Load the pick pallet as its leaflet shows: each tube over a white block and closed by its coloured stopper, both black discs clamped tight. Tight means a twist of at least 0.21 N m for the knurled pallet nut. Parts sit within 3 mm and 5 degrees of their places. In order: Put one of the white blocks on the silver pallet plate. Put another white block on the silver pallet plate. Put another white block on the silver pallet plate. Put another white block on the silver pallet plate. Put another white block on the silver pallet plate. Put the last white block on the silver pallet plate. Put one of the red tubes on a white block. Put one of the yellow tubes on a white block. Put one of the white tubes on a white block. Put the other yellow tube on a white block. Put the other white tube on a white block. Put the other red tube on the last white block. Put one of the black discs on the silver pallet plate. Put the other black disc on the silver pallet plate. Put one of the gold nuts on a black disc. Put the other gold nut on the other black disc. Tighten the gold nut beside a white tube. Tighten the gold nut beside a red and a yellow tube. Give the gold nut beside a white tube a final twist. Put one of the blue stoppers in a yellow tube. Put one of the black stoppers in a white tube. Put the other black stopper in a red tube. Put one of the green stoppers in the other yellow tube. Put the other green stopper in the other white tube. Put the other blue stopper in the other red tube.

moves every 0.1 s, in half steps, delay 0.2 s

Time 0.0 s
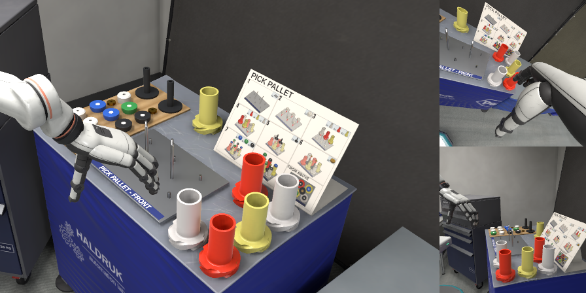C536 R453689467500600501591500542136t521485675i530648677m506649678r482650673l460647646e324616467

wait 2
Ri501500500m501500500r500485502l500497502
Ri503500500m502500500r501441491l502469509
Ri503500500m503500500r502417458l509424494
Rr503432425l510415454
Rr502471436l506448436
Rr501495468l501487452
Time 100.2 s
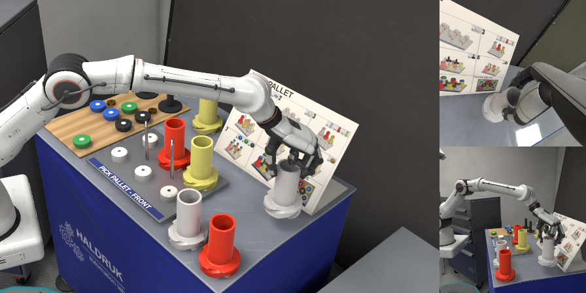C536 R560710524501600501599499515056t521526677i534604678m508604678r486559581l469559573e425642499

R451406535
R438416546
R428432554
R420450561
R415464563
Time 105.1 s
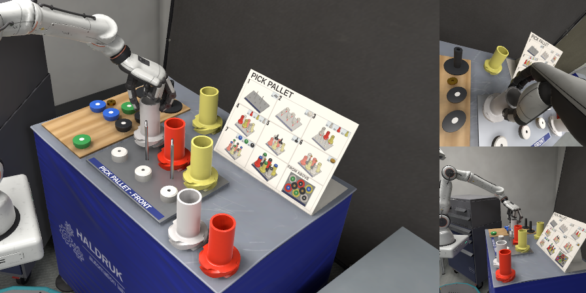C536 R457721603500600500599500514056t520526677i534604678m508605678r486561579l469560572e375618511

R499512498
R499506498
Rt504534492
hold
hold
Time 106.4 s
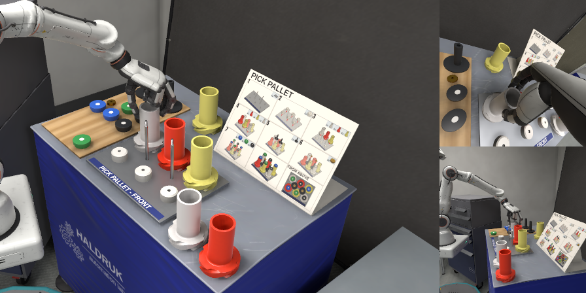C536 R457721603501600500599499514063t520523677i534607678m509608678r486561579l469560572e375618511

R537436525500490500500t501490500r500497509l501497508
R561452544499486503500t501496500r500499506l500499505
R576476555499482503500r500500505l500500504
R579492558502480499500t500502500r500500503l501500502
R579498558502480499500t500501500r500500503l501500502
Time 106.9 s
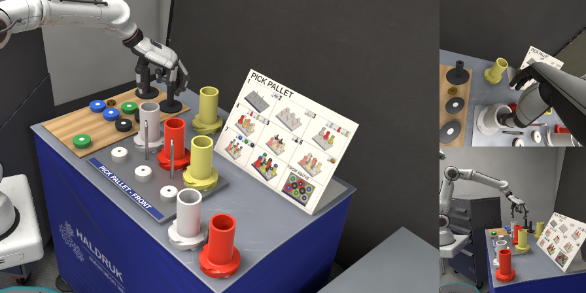C536 R467707611499600499597501524086t521512677i534619678m509619678r486558589l469556580e377619513

R582498559504480499500l501500502
R584498561504480499500r500499502l500500502
R581500558504480499500
R578502556504482499500r500499501l501499501
R572510550506484498500l501499501
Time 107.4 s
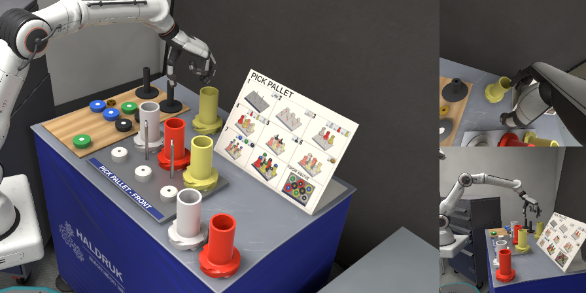C536 R489707628498600498590502543085t521513677i534620678m509619678r486557593l469556584e394630529

R552524538505488496500
R534538524503492497500
R515536512504494499500
R507526502
R501512497
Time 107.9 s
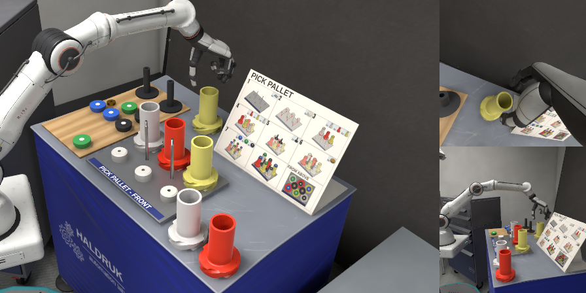C536 R504714639498600499584502554085t521513677i534620678m509620678r486557594l470555585e409647541

hold
hold
hold
R497508497501500497500t500503500i500498500m500497500
R497520497t500505500i500495500m500495500
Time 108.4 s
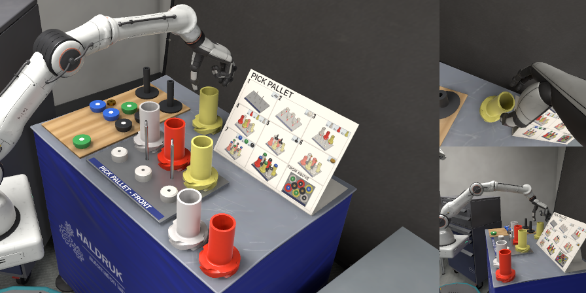C536 R504717639499600500584501554085t521513677i534620678m509620678r486557594l470555585e409647541

R497532497m500495500
R499536498t500504500i500495500m500495500
R499534498t500504500i500495500m500495500
R499530498t500504500i500495500m500495500
R499520496t500504500i500495500m500494500
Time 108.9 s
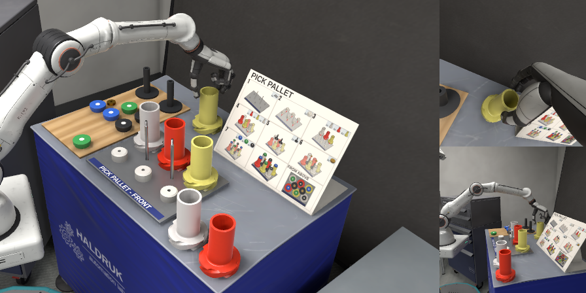C536 R504724639500600500584500554074t521518677i534614678m509613678r486557594l470555585e409647541

R499512496t500504500i500494500m500494500
Rt500504500i500494500m500494500
Rt500504500i500494500m500499500
Rt500500499i500499500m500499500
Rt501512498i499494499m500494498r500500498l500500498
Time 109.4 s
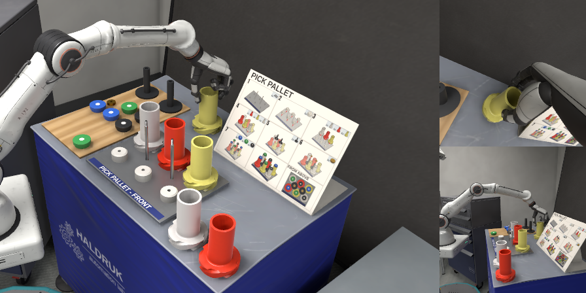C536 R504729639500600500584500554061t521523677i534605678m508605678r486557594l470555585e409648541

Rt502525495i498488497m500487496r500500496l501500496
Rt503535493i498483496m500483495r500500496
Rr500500496l501501496
Rt502534492i498483496m500483495r500500496l501501496
Rt502534492r500501496
Rr500501496l500501497
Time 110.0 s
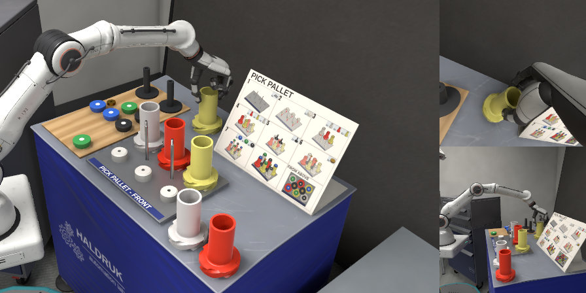C536 R504729639500600500584500554057t522526676i534603678m509604678r486557588l470556579e409648541

R499488498r500501496l500501497
R499472498
R498448494r499501497l500501497
R497422491
R492404484r499502498l500501498
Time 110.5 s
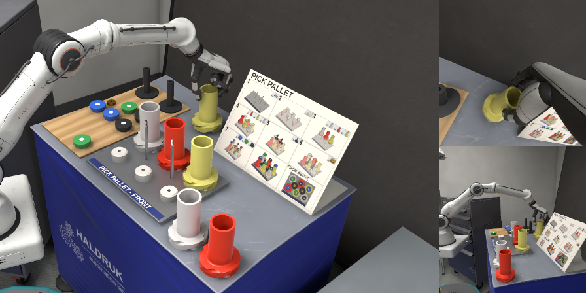C536 R504725639500600500584500554057t521526676i534603678m509603678r486558583l470557575e409647541

R487398475500502500500
R478402463
R471406451500502500500r500502499l500501500
R464416437
R458428426499502503500
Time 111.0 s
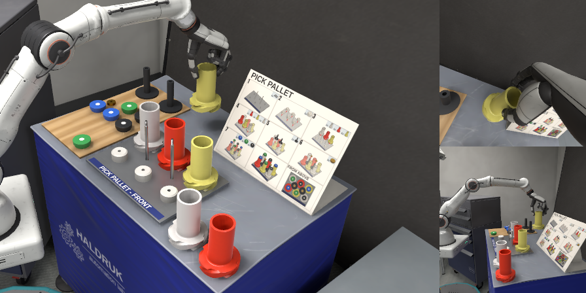C536 R499698632500600501585499553057t521526676i534603678m509603678r486560580l469559572e402637533

R453442419499504503500
R449454414
R445462409498504501500
R447468409
R447472409497502503500
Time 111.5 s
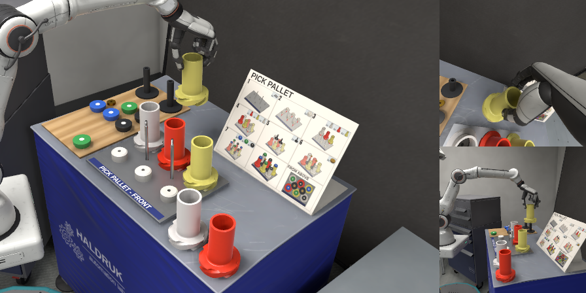C536 R488684613501600502586498551057t521526676i534603678m509603678r486561580l469560572e390624519

R446472407497504503500
R446472405
R445472407497502503500
R445482407497504503500
R446494405
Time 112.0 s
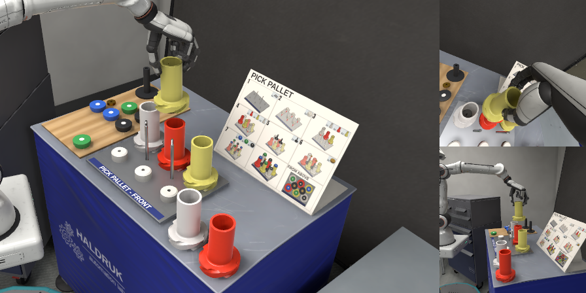C536 R472676586501600502588498548057t521526676i534603678m509603678r486561580l469560572e367616495

R447516409496502501500
R452542417496502501500
R461568434497504503500
R474588452
R484600469
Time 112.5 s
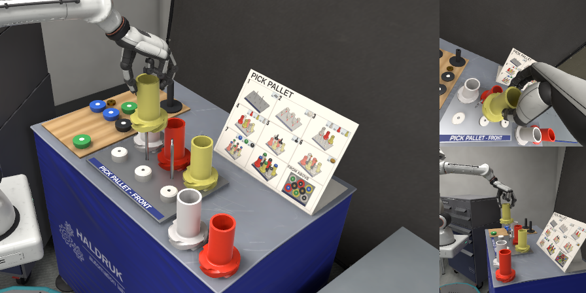C536 R460681565501600502589498546057t521526676i534603678m509603678r486561580l469560572e351616482

R493600486498502501500
R495592493
R497576497
R499558498
R500540500
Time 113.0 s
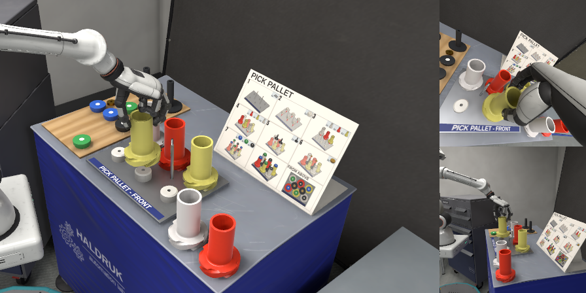C536 R457707559500600501590500544057t521526676i534603678m509603678r486561580l469560572e347617480

R499522498
R499506498
hold
hold
hold
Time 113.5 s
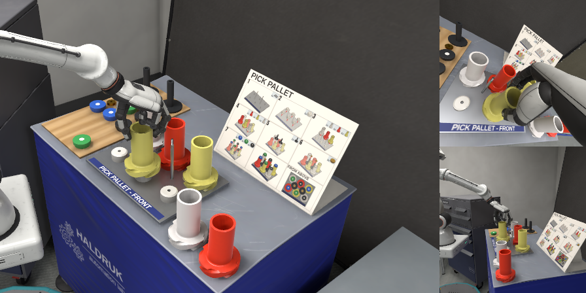C536 R457715559500600500590500544057t521526676i534603678m509603678r486561580l469560572e350617482

hold
R500500500
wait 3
R502502499
R502508499498500501500
R502514499
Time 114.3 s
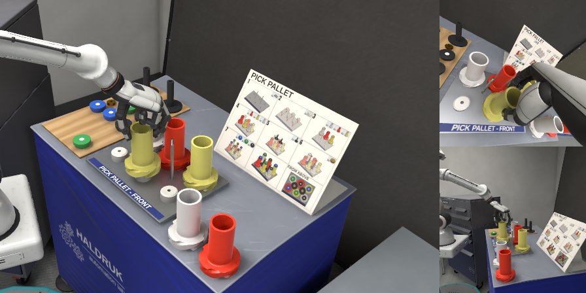C536 R457715559500600500590500544057t521526676i534603678m509603678r486561580l469560572e350617482

R500516500
R499520498
R499524498
R499522498
R499520498
